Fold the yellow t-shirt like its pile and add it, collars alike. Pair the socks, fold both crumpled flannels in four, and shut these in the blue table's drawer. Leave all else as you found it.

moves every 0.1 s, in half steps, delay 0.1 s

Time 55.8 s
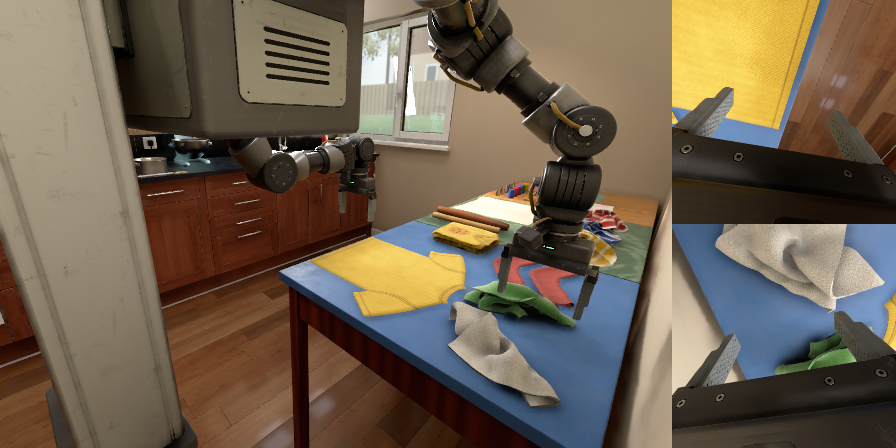C519 R593582375500600500428500569110e554471399 L518581497500600500428500569110e461535444

hold
B505500506
B516500521
L500502504 B529501539
R503504511 B538502551
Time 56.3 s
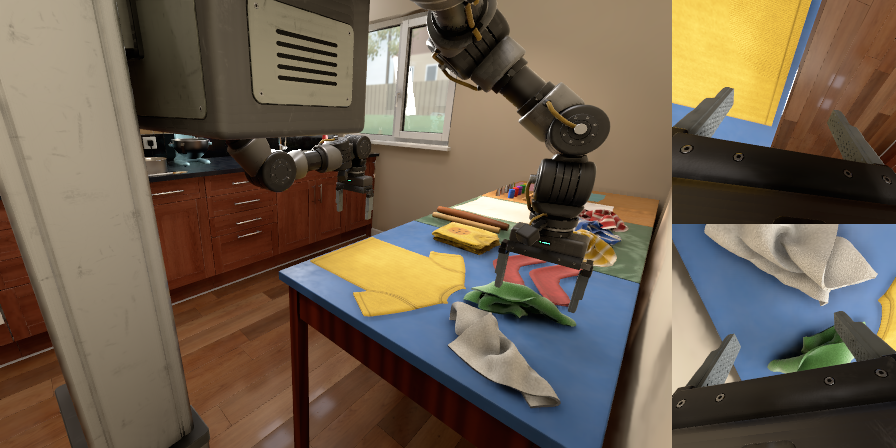C519 R595581387500600501424500565110e555471409 L513580503500600501424500565110e459535449

B541502554
L499504506 B537502548
B526501533
B511500514
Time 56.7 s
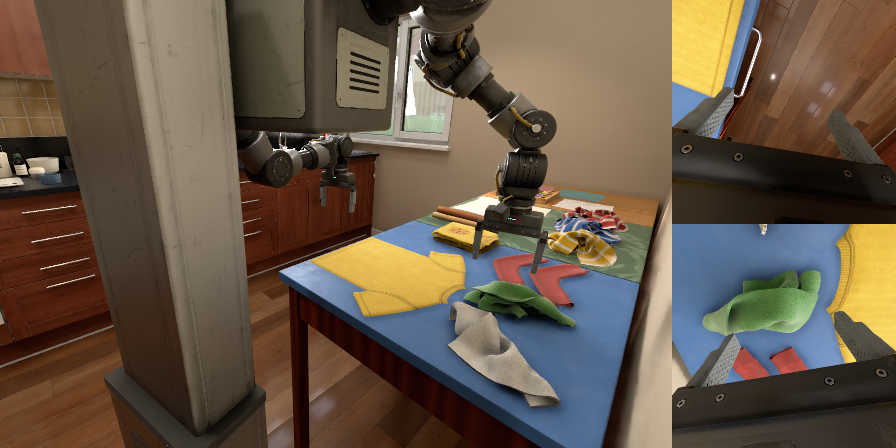C519 R598582421500600499415500553110e555471434 L500582525500600499415500553110e455535461

R497494482 L500490484
hold
hold
hold
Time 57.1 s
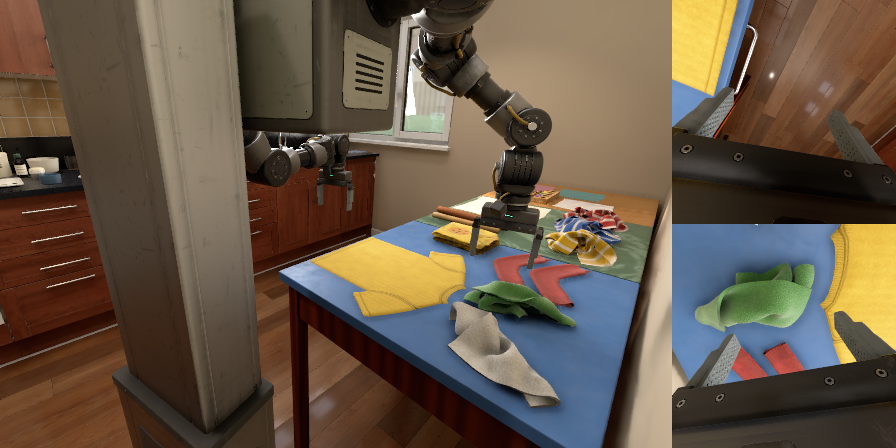C519 R598581418500600501415500553110e555471435 L500580522500600501415500553110e455535461

hold
hold
hold
hold
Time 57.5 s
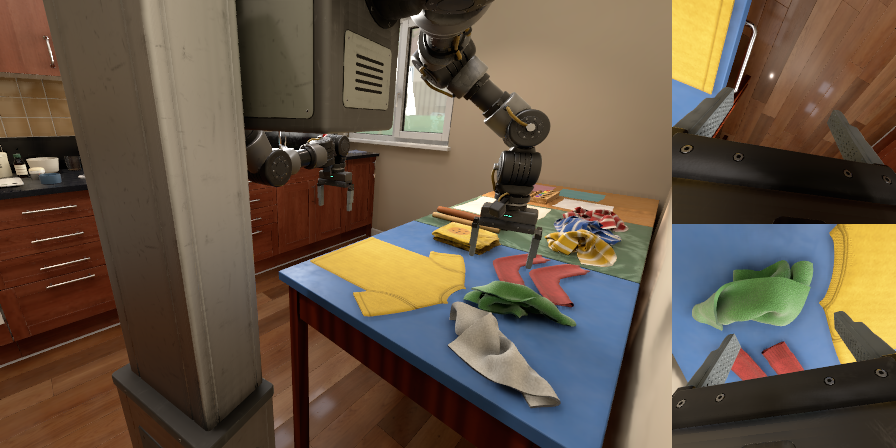C519 R598582420500600500415500553110e555471435 L500581525500600500415500553110e455535461

hold
hold
hold
R506504506501502498500
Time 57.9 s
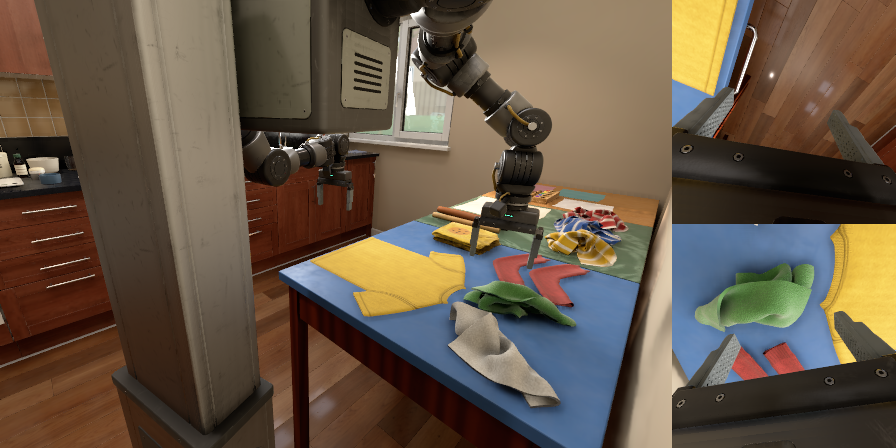C519 R598582419500600500415500553110e555471435 L500581524500600500415500553110e455535461

R517506506506506494500
R533510511511510490500e502524497
R550514521518514485500e501540494
R564518534525516482500e498552492
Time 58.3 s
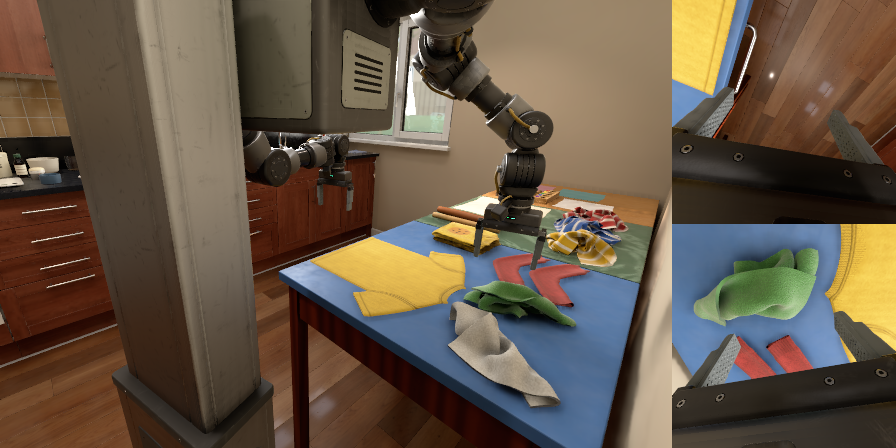C519 R604584422506600506419501558110e556475434 L500581523500600500415500553110e455535461

R572520544533520480500e500558488
R574520552539520482500e500568484
R570514559547518484500e498576480
R557510567553516490500e494582475
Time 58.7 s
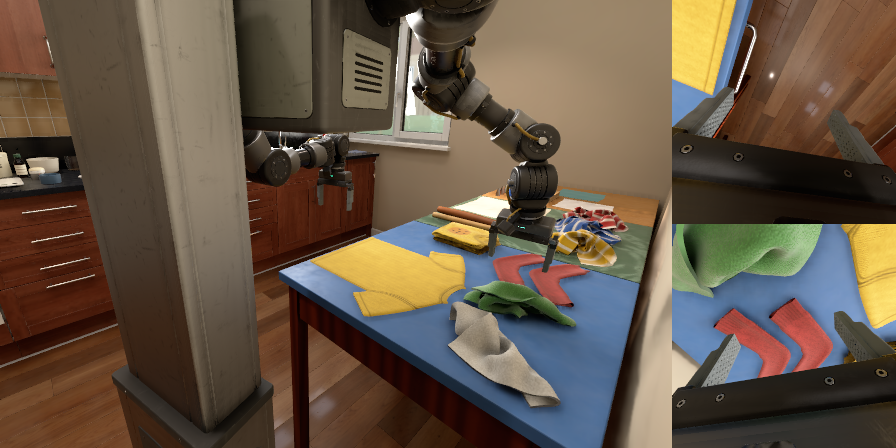C519 R618587431520594528427495568110e556487431 L500581524500600500415500553110e455535461

R537506574557512499500e490588470
R520498580557502506500e490586466
R508484584558490509500e490584463
R489470587556480513500e488576462
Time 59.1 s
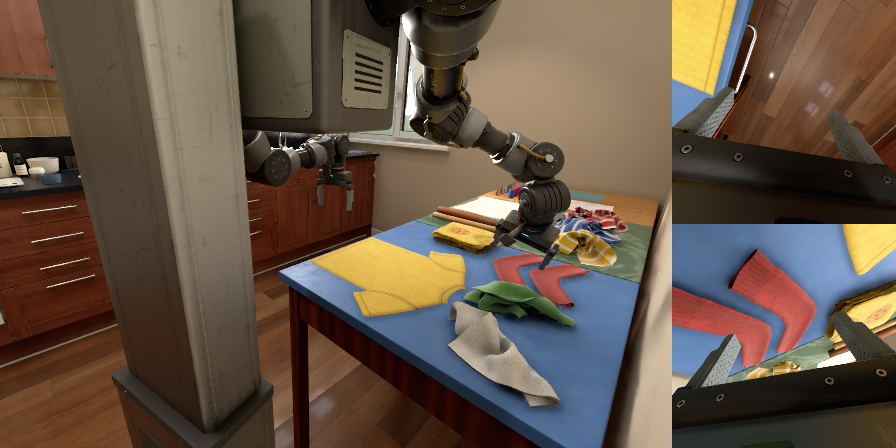C519 R623587446519578560429468563110e554504425 L500581524500600500415500553110e455535461

R461458591552472522500e488566465
R431446594546466532500e490552470
R410442586538466542500e493538477
R399444570530466546500e494532480
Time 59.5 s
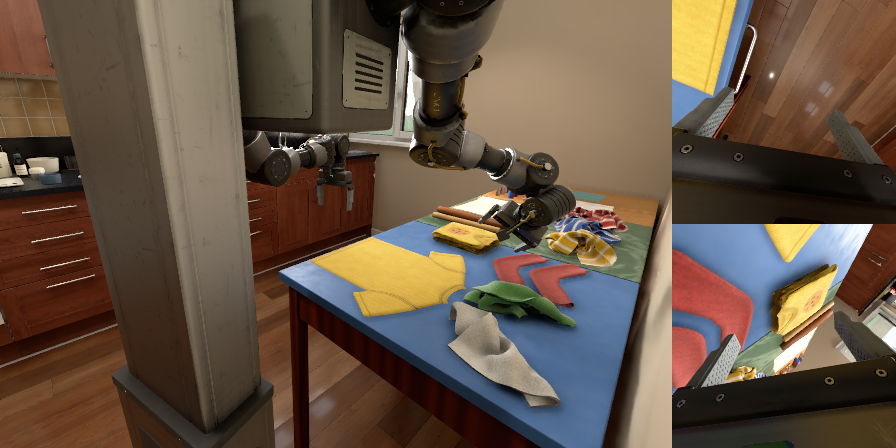C519 R613578464491557581429439535110e552514419 L500581524500600500415500553110e455535461

R398452548522466548500e494528480
R407462530514468543500
R420470517508472537500
R437478508505480531500
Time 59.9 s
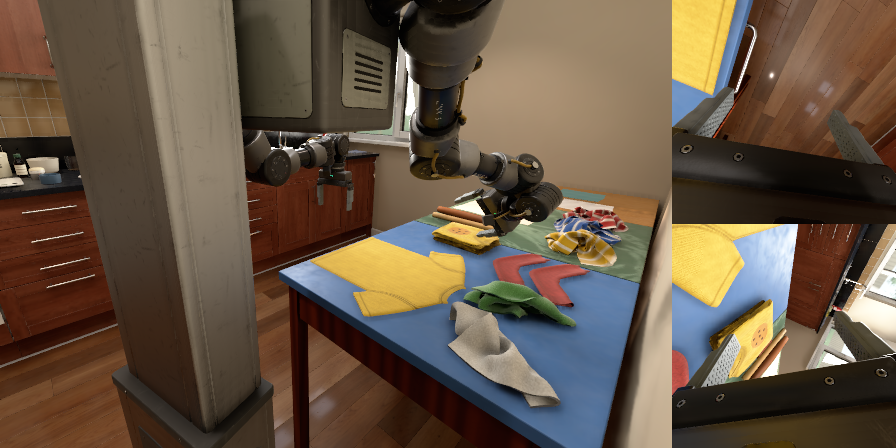C519 R594570471459542581445418515110e551519416 L500581524500600500415500553110e455535461

R457486505503486523500
R478494501
R493496500
hold
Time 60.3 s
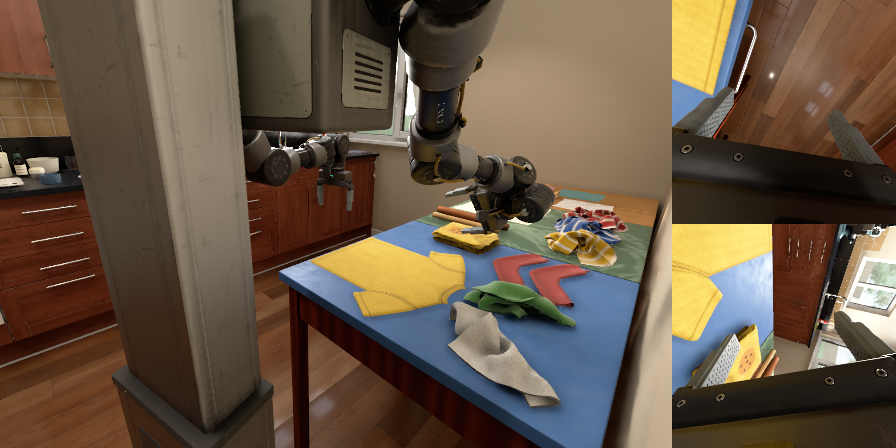C519 R589568472450536579453412511110e550521415 L500581524500600500415500553110e455535461

R500498500500498500500
R500500500
hold
R500500500
R501500498501500498500
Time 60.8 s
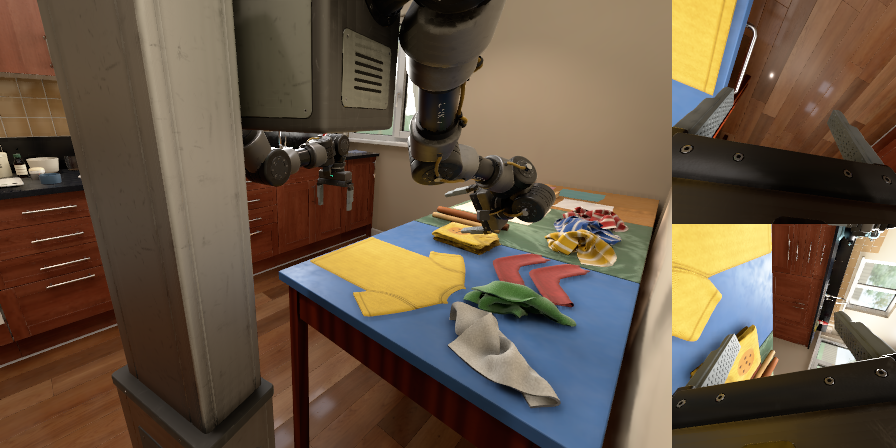C519 R589568472450536578453412510110e551521415 L500581524500600500415500553110e455535461

R504500498499498495500
R506500494499496490500
R510500492498494487500
R511502490498492485500
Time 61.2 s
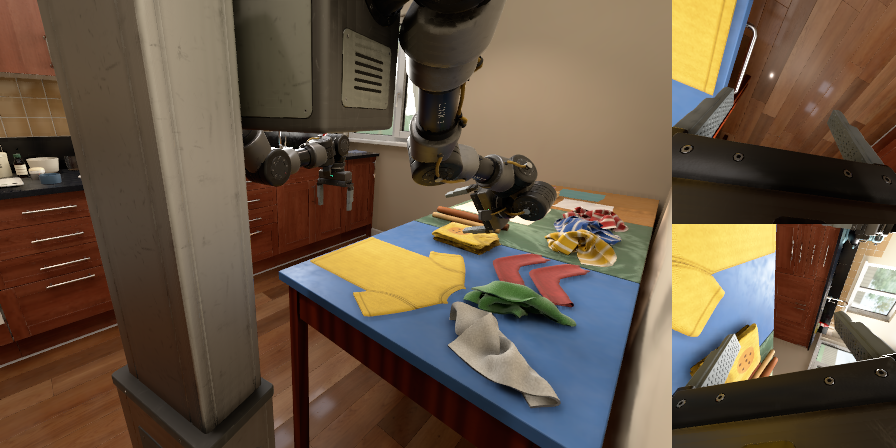C519 R590568471450540577448415510110e551521414 L500581524500600500415500553110e455535461

R512502491498488480500
R513502489497486477500
R514500488497484475500
R515500486496484472500
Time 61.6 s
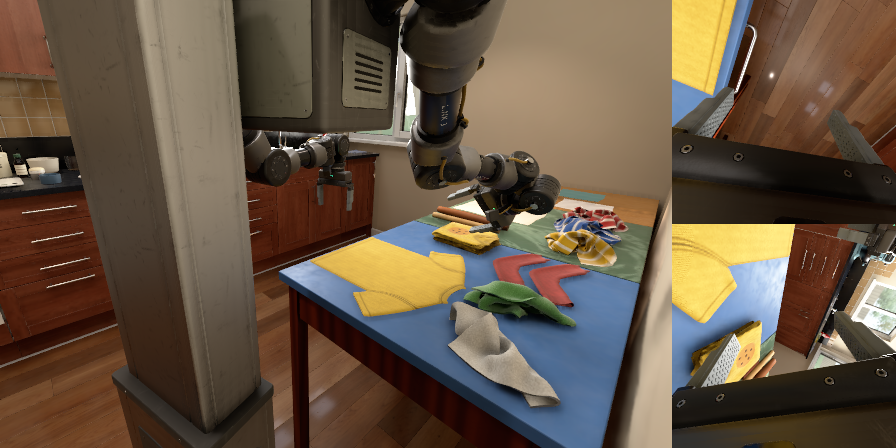C519 R592569469450549571435424506110e551523413 L500581524500600500415500553110e455535461

R517498487496480467500
R517498487497478466500
R516496489497474463500
R512496488495472462500
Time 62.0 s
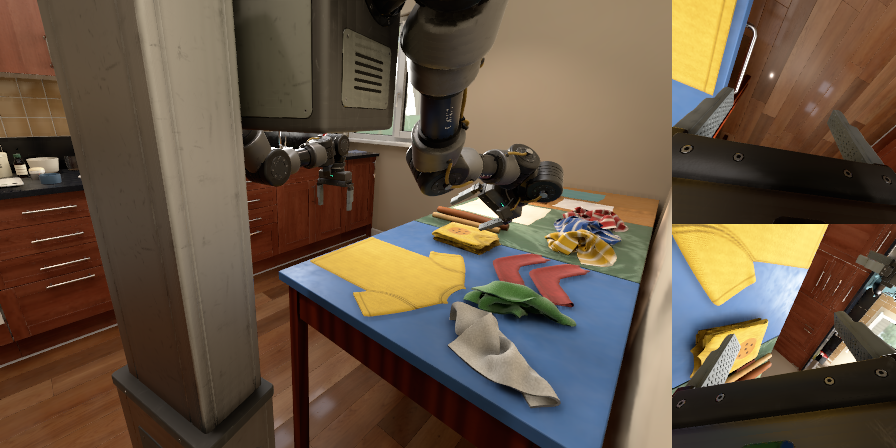C519 R596568467452562563419441497110e551526410 L500581524500600500415500553110e455535461

R510494492494468459500
R507490492494466456500
R503490495495462455500
R495490497493458454500e488522481
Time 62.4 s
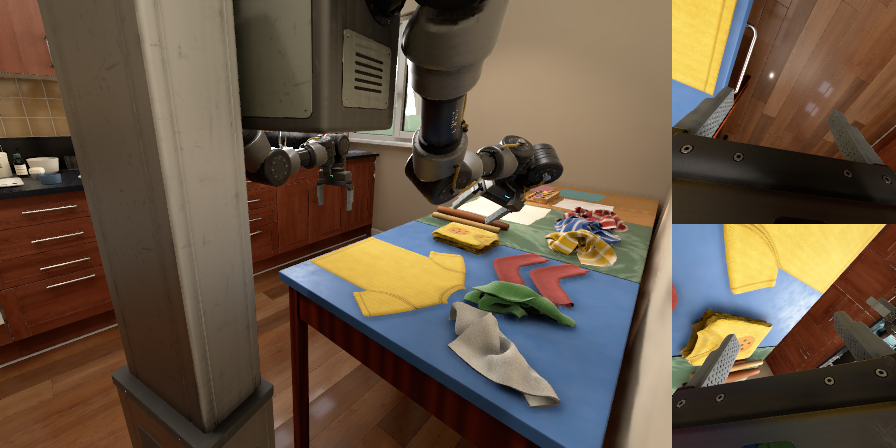C519 R597567465460577549408466478110e551529406 L500581524500600500415500553110e455535461

R488492500493454454500
R482490503491452453500
R478490505491450453500
R471492508491450450500
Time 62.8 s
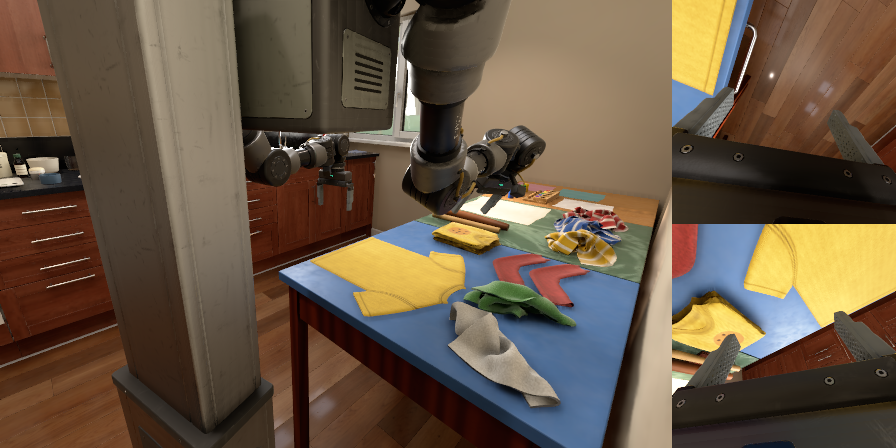C519 R594565466474591533414494450110e549534402 L500581524500600500415500553110e455535461

R473494514492456448500e493526470
R478492524495472446500e496526465
R490490536504494451500e505522465
R502486543516514463500e512518468
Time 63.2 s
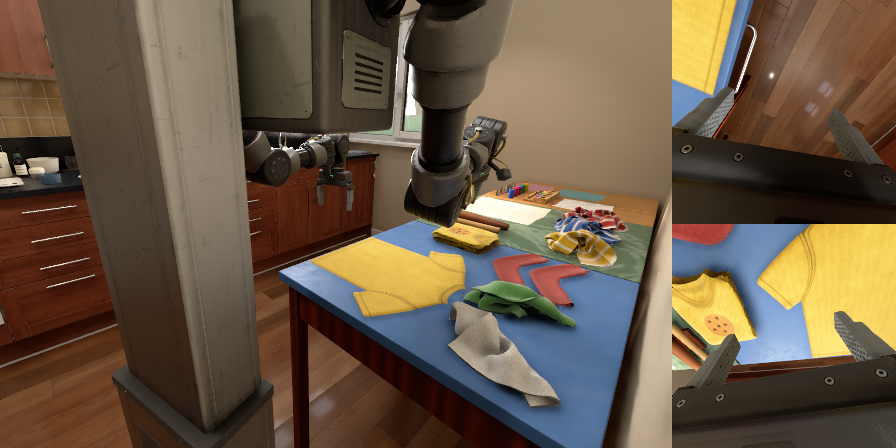C519 R590563470502596526428520433110e549539395 L500581524500600500415500553110e455535461

R510484546526528476500e517514473
R511480547532536486500e517510475
R509478547536538494500e521508477
R503476546539536501500e520506479
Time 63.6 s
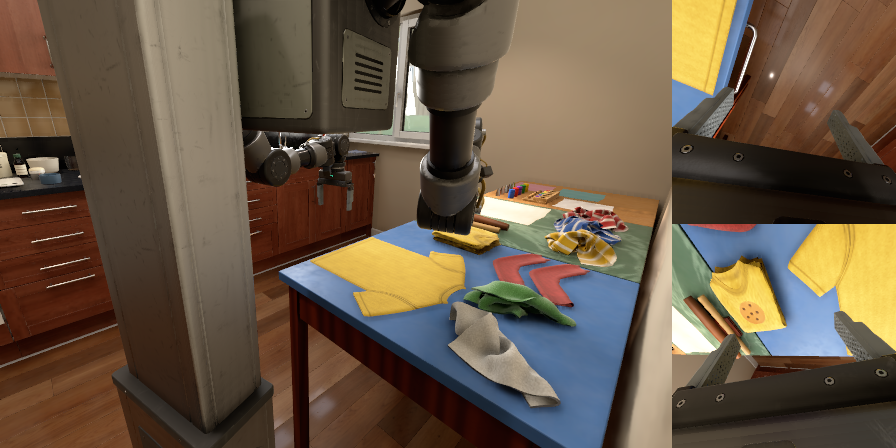C519 R592560479521589541420540456110e553541390 L500581524500600500415500553110e455535461

R496476545541534509500e520506479
R490476543545532515500e520504479
R481478542545528522500e522504478
R470480538543524529500e522504478
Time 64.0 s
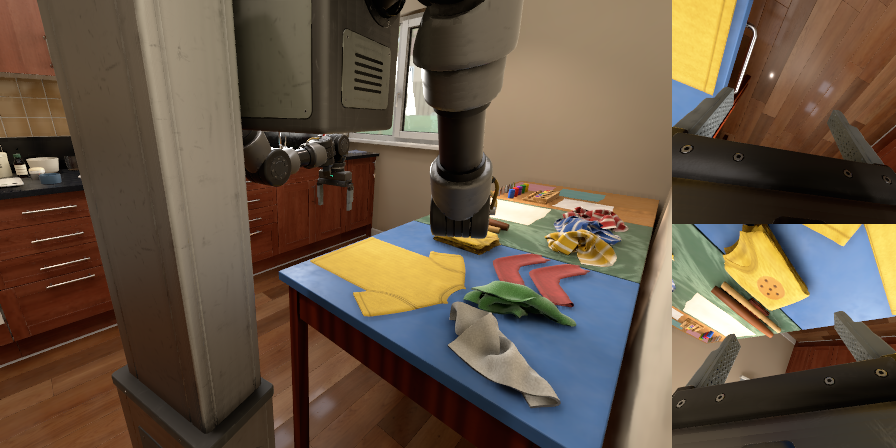C519 R590556488526576559410542486110e558542386 L500581524500600500415500553110e455535461

R459482533542520535500e522504478
R451486527538518542500e521504477
R443490521535514547500e521502477
R435494514529510553500e523500477
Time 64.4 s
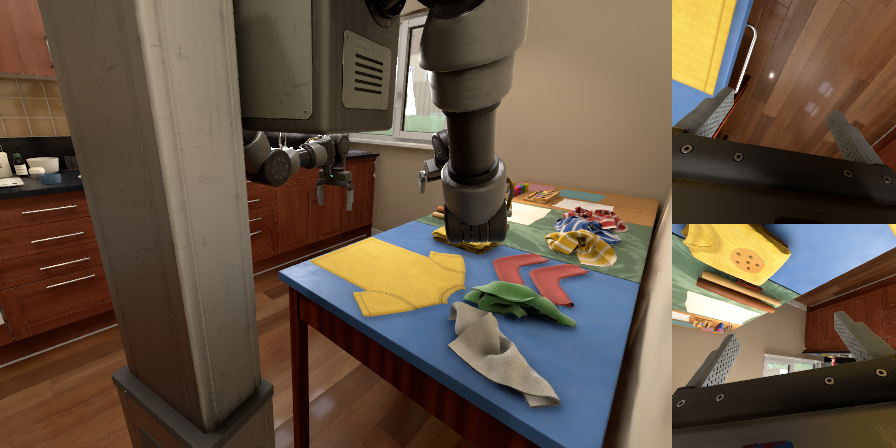C519 R580553493516564575402518506110e562542381 L500581524500600500415500553110e455535461

R427500505524506557500e523500477
R420504496518504562500e524500475
R417510487510502565500e524500475
R414514476504500568500e526498476
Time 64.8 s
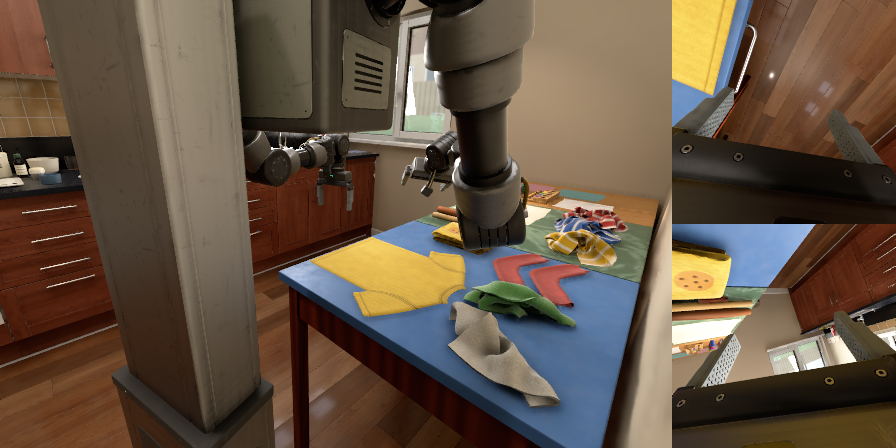C519 R564554493495557582403478509110e567542377 L500581524500600500415500553110e455535461

R413518466495498570500e526498476
R412520456487496572500e525496478
R411520446481496570500e525494478
R409522438472494570500e526494481
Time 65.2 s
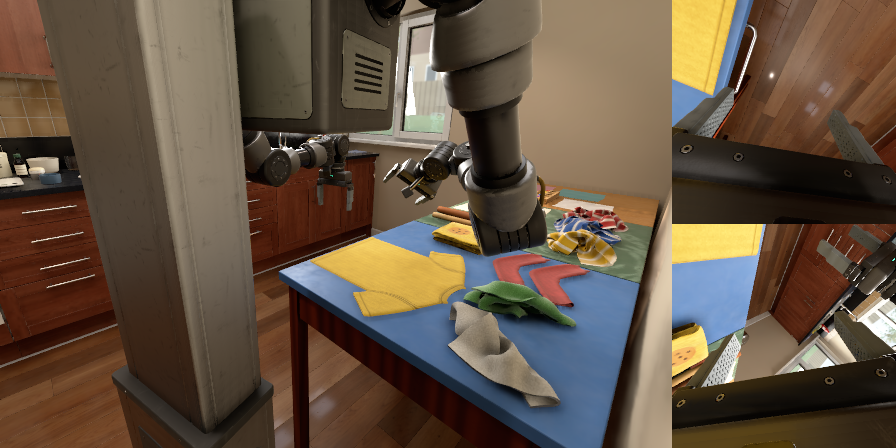C519 R547558485468553578423437512110e571542372 L500581524500600500415500553110e455535461

R407520430464492567500e525492485
R401514424457490563500e525488494
R389504417454484556500e526484504
R371488412452474544500e525476524
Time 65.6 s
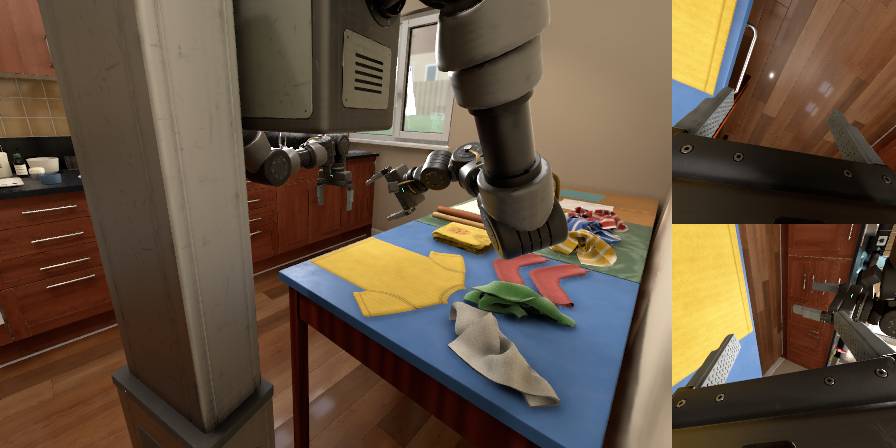C519 R527561470441553561454416528110e575540369 L500581524500600500415500553110e455535461

R354472414459460525500e524464557
R353460425478452501500e518452583
R370462437499446483500e512446596
R387466443512446472500e507438600
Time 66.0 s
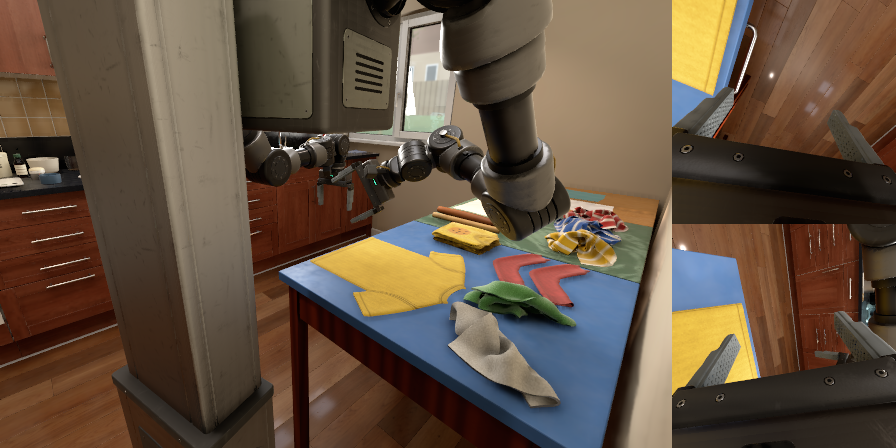C519 R499556455425558531449419529110e579533382 L500581524500600500415500553110e455535461

R409476442519446469500e502434597
R430486439520448467500e499430591
R451496435520450467500e498428585
R468506434518452466500e497426578
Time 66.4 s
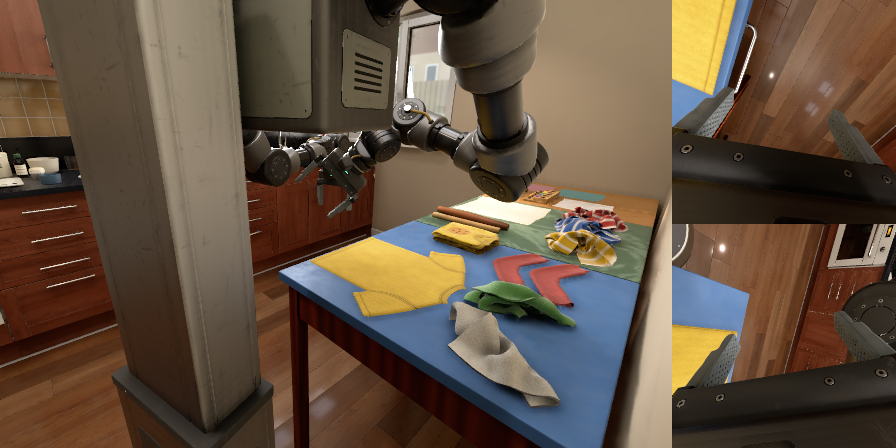C519 R484553443431571513428431498110e579520400 L500581524500600500415500553110e455535461

R487514433516454465500e494426571
R502520436514456466500e494426564
R517526440514460466500e491428558
R530528443512464468500e491430550
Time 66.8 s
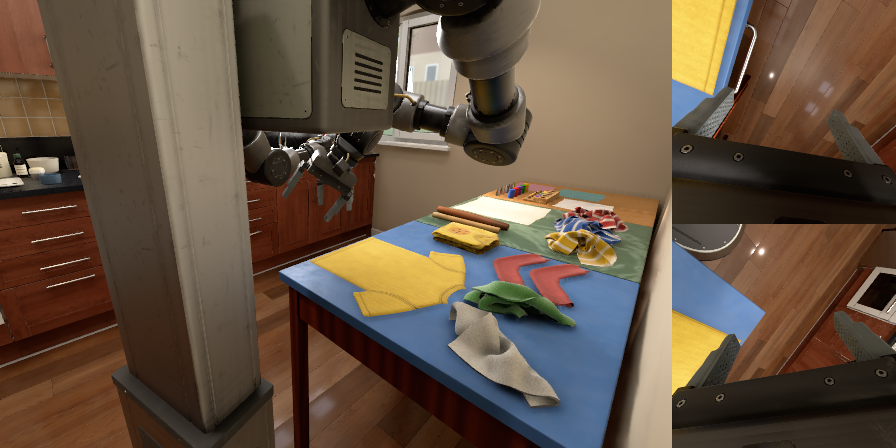C519 R483557430447585503419450469110e578506412 L500581524500600500415500553110e455535461

R541526448511466467500e491432546
R550524453507468469500e488436539
R555522459507470469500e490438536
R561522465506474471500e489440530
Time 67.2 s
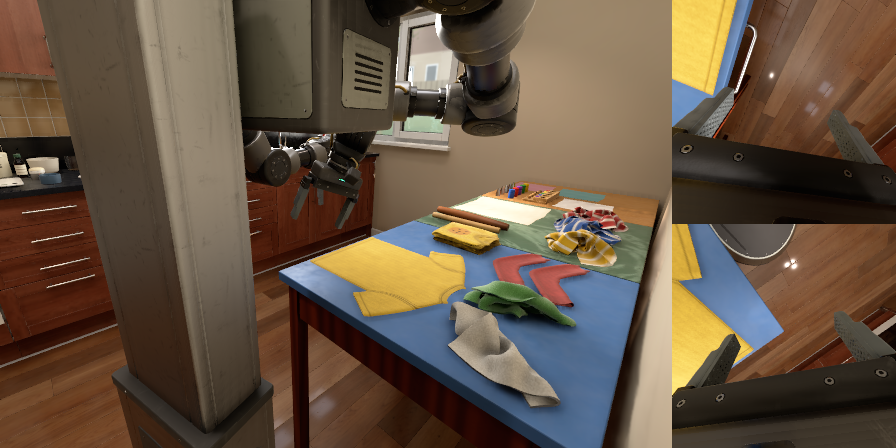C519 R493562420466594500419471449110e576494420 L500581524500600500415500553110e455535461

R563518470505476473500e488444528
R562514475504478474500e488448523
R560510478503482476500e488454521
R556506480504484479500e490458517
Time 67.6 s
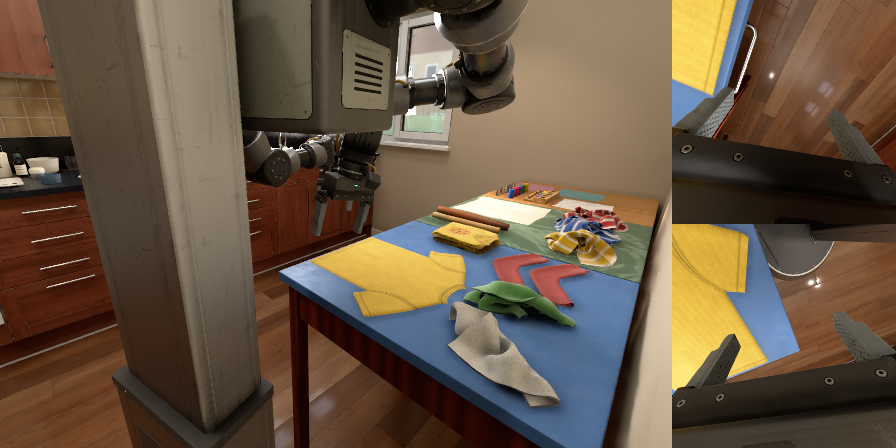C519 R505565415483599499424486436110e575483425 L500581524500600500415500553110e455535461

R553506485502486480500e491462515
R548504490501488482500e494466513
R543502491500490484500e491472511
R536500491500492488500e493474508
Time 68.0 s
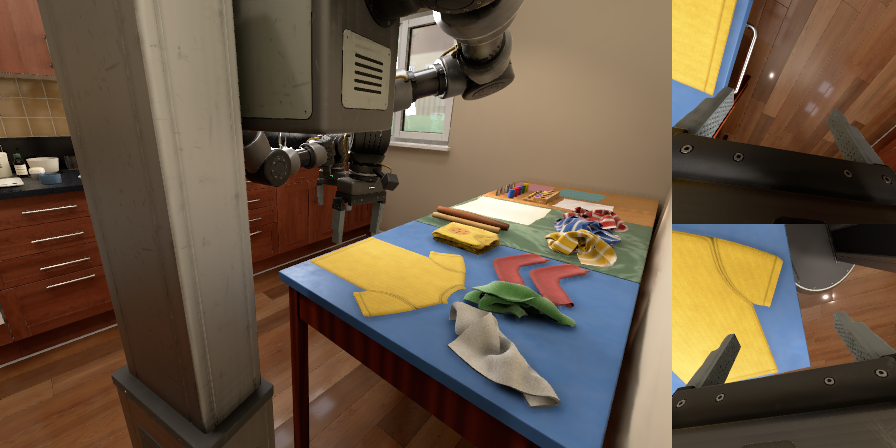C519 R514566413495600500429496430110e573477427 L500581524500600500415500553110e455535461

R527500493501494491500
R519500495501496494500
R511500497500498496500
hold
